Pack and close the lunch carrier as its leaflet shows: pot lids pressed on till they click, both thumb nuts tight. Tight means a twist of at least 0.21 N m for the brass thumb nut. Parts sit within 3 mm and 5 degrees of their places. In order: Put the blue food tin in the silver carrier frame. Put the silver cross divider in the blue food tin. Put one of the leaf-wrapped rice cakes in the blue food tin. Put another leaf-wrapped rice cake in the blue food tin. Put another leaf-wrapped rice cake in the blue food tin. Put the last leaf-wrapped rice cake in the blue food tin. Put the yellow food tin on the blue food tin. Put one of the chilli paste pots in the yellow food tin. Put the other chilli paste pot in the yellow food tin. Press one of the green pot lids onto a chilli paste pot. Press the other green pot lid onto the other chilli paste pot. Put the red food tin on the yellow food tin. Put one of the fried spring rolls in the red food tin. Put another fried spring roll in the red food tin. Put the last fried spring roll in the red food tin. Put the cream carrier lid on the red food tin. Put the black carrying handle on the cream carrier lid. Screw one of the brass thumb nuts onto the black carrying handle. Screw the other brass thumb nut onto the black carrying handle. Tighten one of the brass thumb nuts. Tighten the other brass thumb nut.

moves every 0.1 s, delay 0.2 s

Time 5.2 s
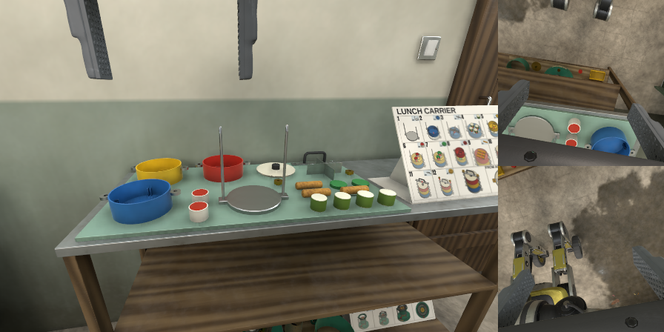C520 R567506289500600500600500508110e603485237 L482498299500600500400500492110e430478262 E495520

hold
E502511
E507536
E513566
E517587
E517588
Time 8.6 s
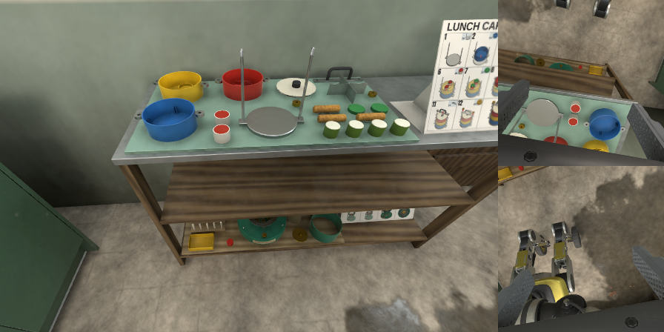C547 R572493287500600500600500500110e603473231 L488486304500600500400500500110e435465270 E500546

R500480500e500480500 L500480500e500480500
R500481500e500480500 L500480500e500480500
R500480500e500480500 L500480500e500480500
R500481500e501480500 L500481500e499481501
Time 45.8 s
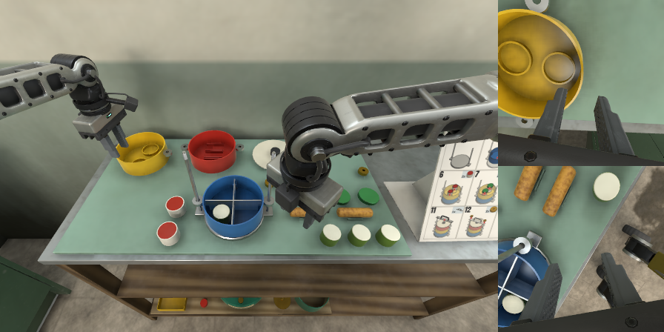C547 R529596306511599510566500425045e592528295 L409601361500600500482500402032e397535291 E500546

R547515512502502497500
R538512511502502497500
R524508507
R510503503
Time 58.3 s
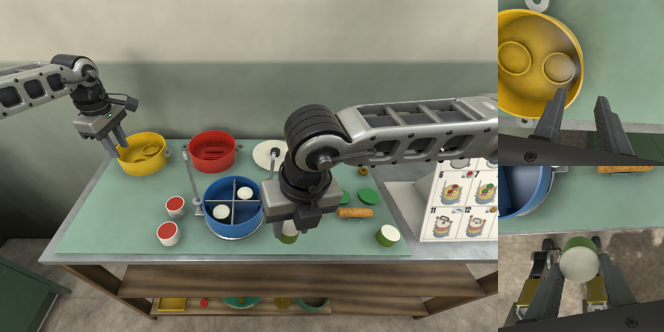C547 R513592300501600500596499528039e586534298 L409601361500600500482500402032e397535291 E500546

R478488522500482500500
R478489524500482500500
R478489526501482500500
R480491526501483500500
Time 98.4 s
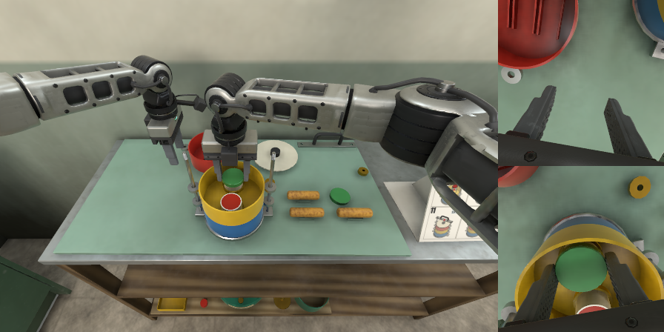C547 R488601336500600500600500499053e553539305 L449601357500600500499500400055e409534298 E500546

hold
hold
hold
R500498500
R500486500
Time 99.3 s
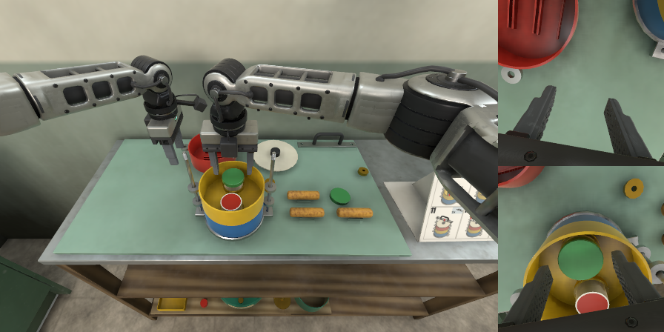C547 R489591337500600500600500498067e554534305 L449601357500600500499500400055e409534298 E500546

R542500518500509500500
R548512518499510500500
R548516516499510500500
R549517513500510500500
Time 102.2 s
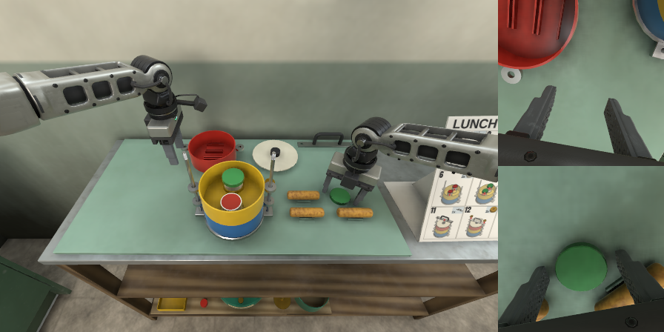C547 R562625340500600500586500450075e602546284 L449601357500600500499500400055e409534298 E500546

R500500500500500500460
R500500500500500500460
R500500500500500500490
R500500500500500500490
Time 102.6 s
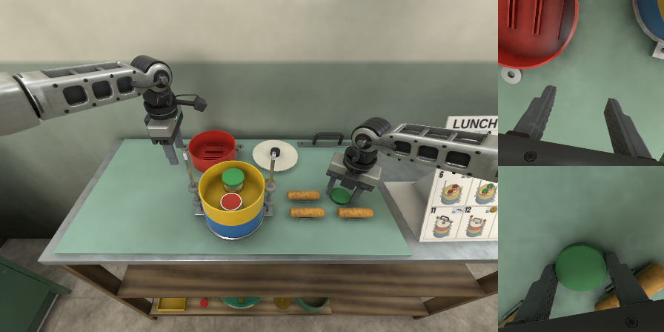C547 R562625340500600500586500450053e602546284 L449601357500600500499500400055e409534298 E500546

R500500500500500500490
hold
hold
R499497500 L502500501
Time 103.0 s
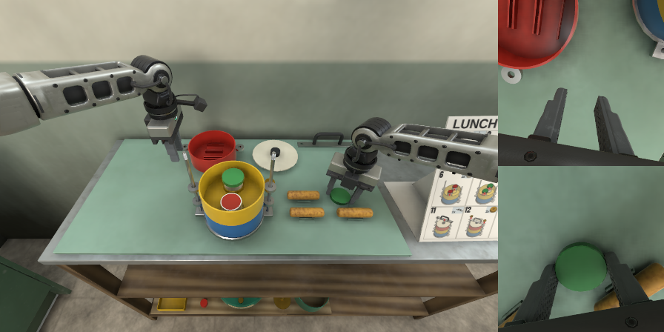C547 R562625340500600500586500450053e602546284 L449601357500600500499500400032e409534298 E500546

R497485496 L511500503
R493472490500498500500 L521500507
R485468479500494500500 L532500510
R476471468499490500500 L537500512
R470476461499488499500 L533500510
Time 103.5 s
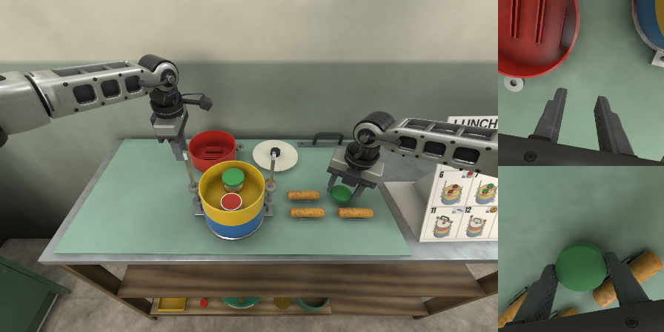C547 R560617337500600501588501452053e605542283 L456601359500600500499500400032e417535301 E500546

R467479460499487500500 L523499508
R463480462499487500500 L512500504
R460480467499486500500 L504500501
R456479473499486500500
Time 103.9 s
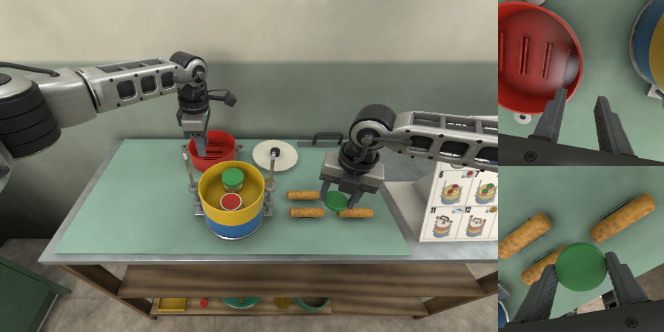C547 R546607320500600500595500468053e606539283 L468601363500600500499500400032e428535304 E500546

R453478479500485500500
R450478488500485500500
R449479496499486500500e459490528
R448480504499486500500
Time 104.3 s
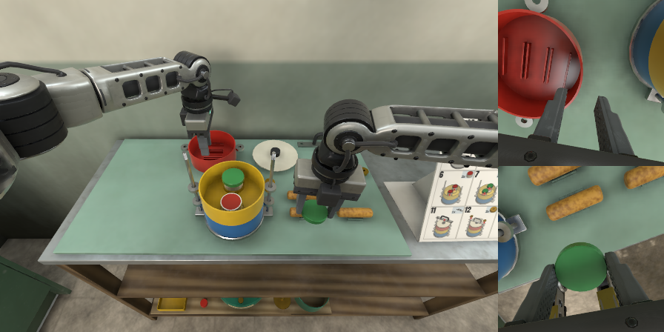C547 R524596309500600500600500493053e594537293 L468601363500600500499500400032e428535304 E500546

R448482510500486501500
R448484514501487501500
R451486517501487500500
R459489516500489500500
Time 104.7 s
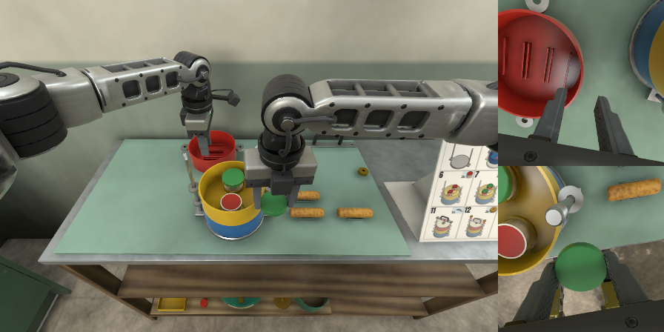C547 R502588313500600500599500513053e573533303 L468601363500600500499500400032e428535304 E500546

R469492512500492501500
R483496507
hold
hold
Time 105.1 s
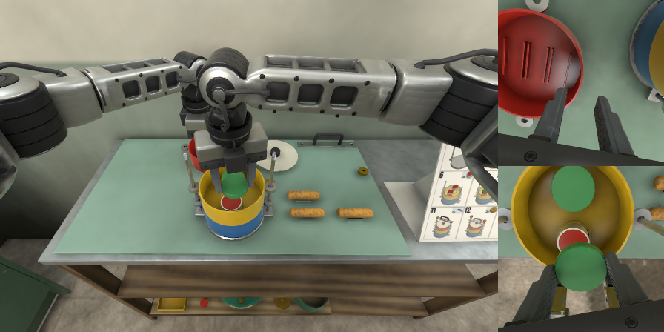C547 R488585318500600499597500525053e559531305 L468601363500600500499500400032e428535304 E500546

hold
hold
hold
R501514500 L500513501
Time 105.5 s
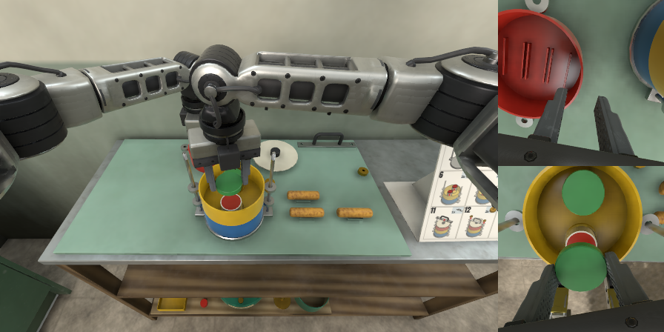C547 R488585318500600500597500525053e559531305 L468601363500600500499500400032e428535304 E500546

R501527500 L500525501
R500531501 L500533500
R500528501 L500532500
R499521500 L500527499
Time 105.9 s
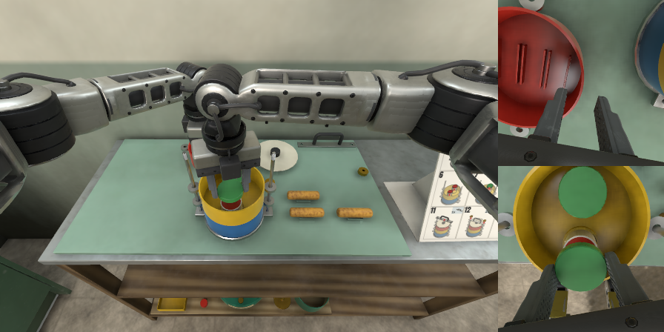C547 R488594318500600500597500525053e559536305 L468610363500600500499500400032e430540304 E500546

R500514500 L500519500
R500511500 L500510501
R500510500
hold
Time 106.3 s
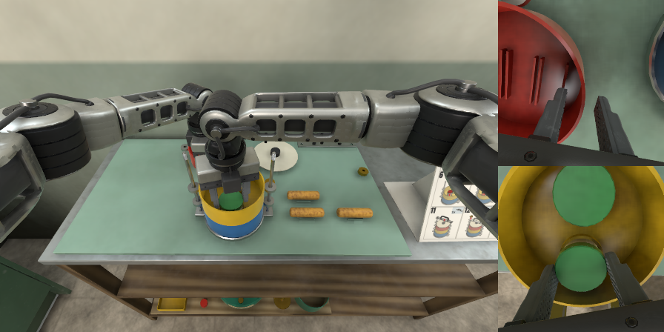C547 R488601318500600500597500525053e559540305 L468618363500600500499500400032e432545304 E500546

R500506500 L500500500
hold
hold
hold
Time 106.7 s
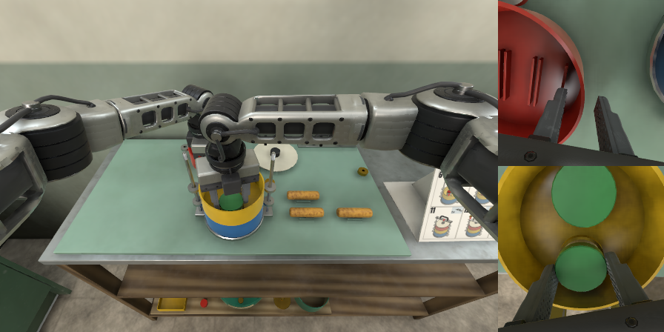C546 R488601319500600500597500525053e558540305 L468618363500600500499500400032e432545304 E500546

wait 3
L500500502
hold
hold
L500501500
R500502500
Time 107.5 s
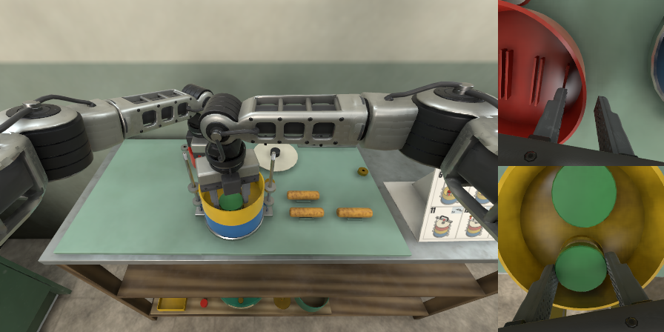C546 R488601319500600500597500525053e558540305 L468618364500600500499500400032e432545304 E500546

R500494500
R500490500
R500492500
hold
R500499500
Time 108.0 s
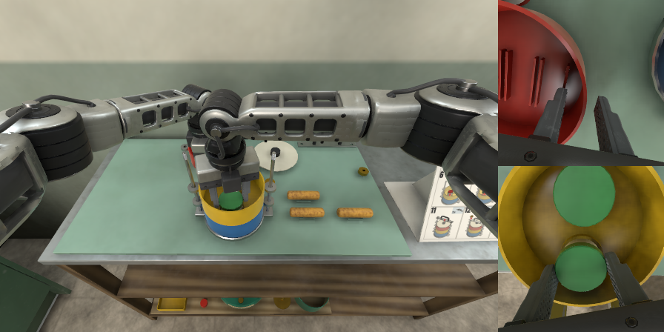C547 R488599318500600500597500525053e559538305 L468618363500600500499500400032e432545304 E500546

hold
hold
R500503500
R501505500
R501507500
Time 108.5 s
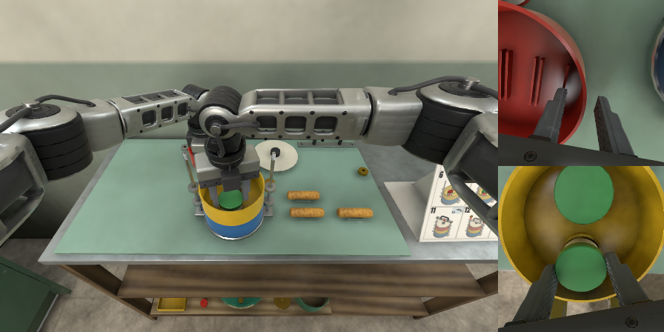C547 R488599318500600500597500525053e559538305 L468618363500600500499500400032e432545304 E500546

R500506500
hold
R500501500
hold
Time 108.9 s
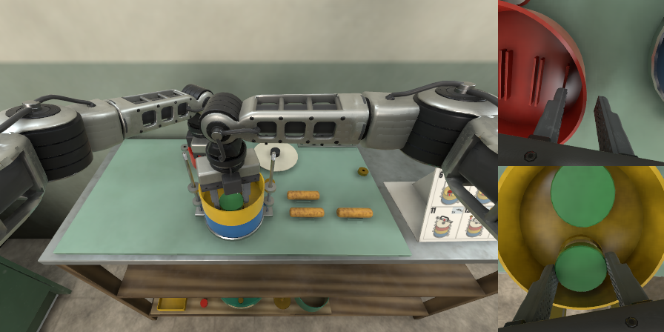C547 R488601318500600500597500525053e559540305 L468618363500600500499500400032e432545304 E500546

hold
R500500500500500500514 L500500500500500501468
R500500500500500500509
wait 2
R500493500 L500493499
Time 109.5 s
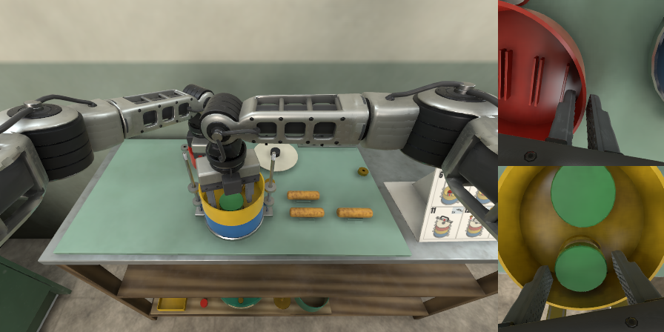C547 R488601318500600500597500525062e559540305 L468618363499600500499500400003e433545304 E500546

R500479500 L501481496
R504467499500502500500 L503470491
R510462498500506500500 L505464486
R518468496500511500500 L507462483
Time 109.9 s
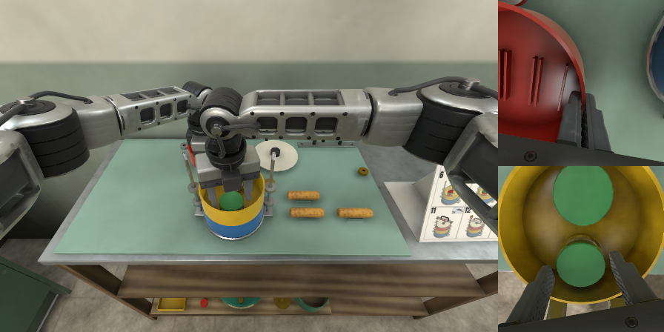C547 R488595318500600500597500525062e560535305 L469613362499600500499500400003e429541304 E500546

R525480495500515500500 L507461482
R528489495500518500500 L508460480
R529493495499519500500 L508460479
R529493495499518500500 L509461477
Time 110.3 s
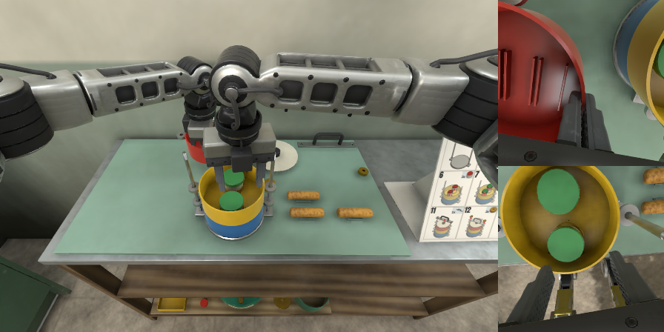C547 R497584317499600500600500507062e570531304 L471597355499600500499500400003e421532303 E500546

R529493496500518500500 L509463476
R529493497500518499500 L510464474
R529494498500519499500 L510465472
R529496499500519500500 L511467471
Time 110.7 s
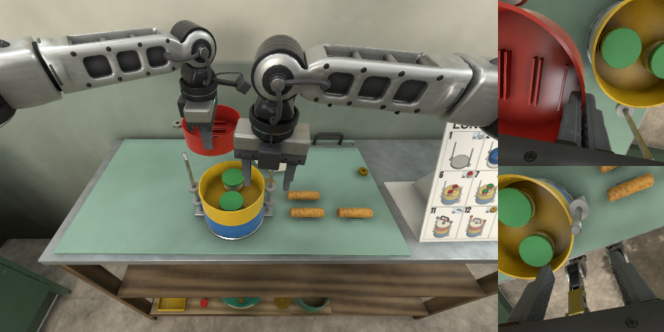C547 R511580315500600500597500475062e582529300 L476579343499600500499500400003e417524301 E500546

R529499500499518500500 L511468470
R528505501499518500500 L512471469e498481496
R528511502500518500500 L513476466
R528515504500518499500 L513482464
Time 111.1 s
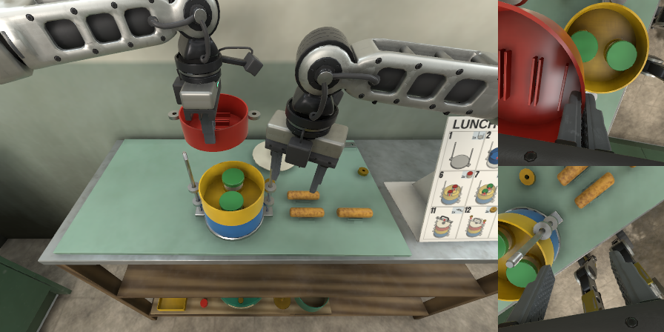C547 R522579315500600500588500453062e593530294 L480566331499600500499500400003e415516300 E500546

R527516505500518499500 L513487464
R527517506500519500500 L512493467
R527516508500519500500 L511497472
R527516509500518500500 L508499480
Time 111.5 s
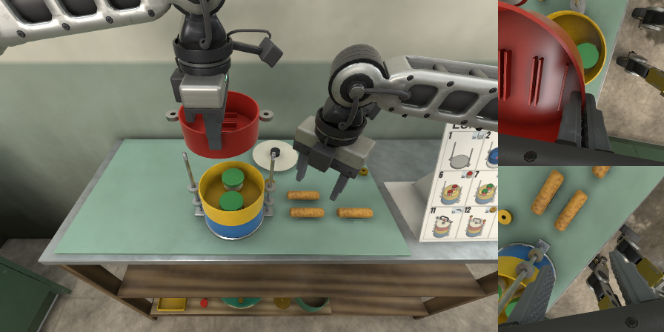C547 R535587317500600500569500427062e602533288 L486559314499600500499500400003e416512299 E500546

R527516510500518500500
R527516511500519500500
R526516512500519500500 L500500500
R526516512500518500500 L500500500
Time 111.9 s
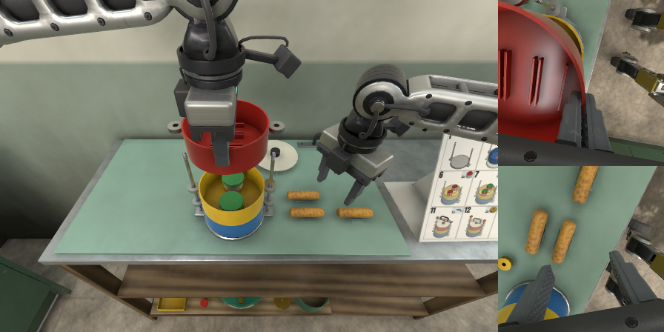C547 R546593320500600500549500413062e608536281 L488559309499600500499500400003e417511299 E500546

R526516514500518499500e507501492
R526516515500518499500
R526516515501518500500
R523515513500517500500
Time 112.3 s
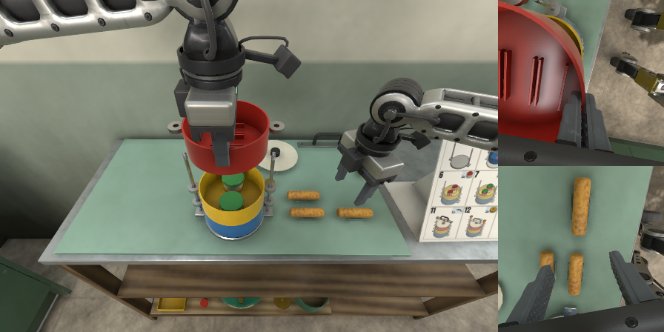C547 R557600326500600499523499403062e611537278 L488559309499600500499500400003e417511299 E500546

R518511511500513500500
R511507507500508500500
R505503503501504500500
hold
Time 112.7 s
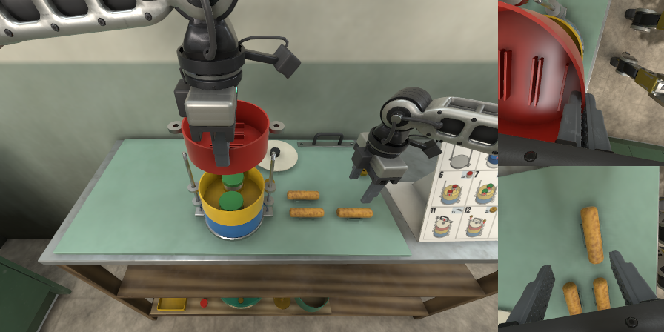C547 R567606331500600499500499400062e611539276 L488559309499600500499500400003e417511299 E500546

hold
hold
hold
hold
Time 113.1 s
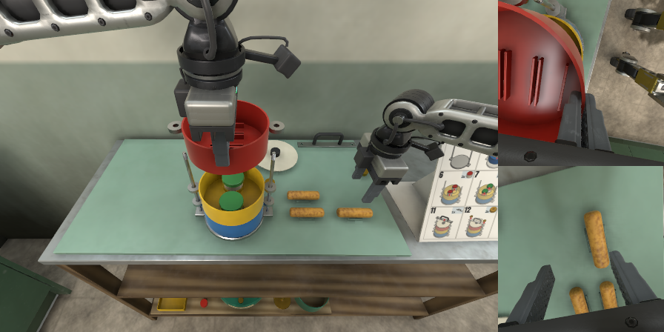C547 R567606332500600500499500400062e612539276 L488559309499600500499500400003e417511299 E500546

L501499499
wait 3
L500512500501500499500
L499524500
L499529500501500500500
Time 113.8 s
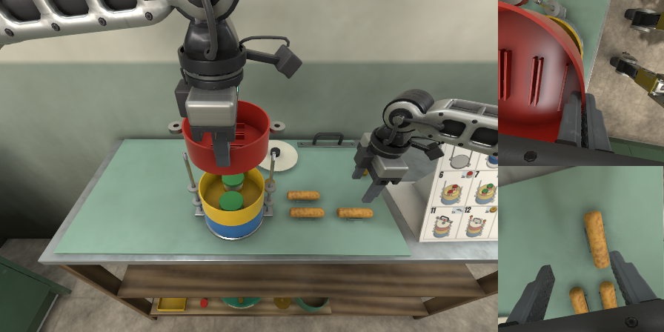C547 R567606332500600500499500400062e612539276 L488561309500600500499500400003e417512299 E500546

L500526501
L500520500
L500513500
L500509500
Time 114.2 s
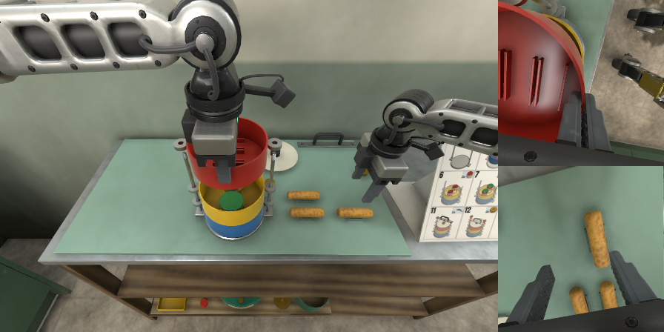C547 R567606332500600500499500400062e612539276 L488572309499600500499500400003e416518300 E500546

L500507500
L500504500
hold
hold
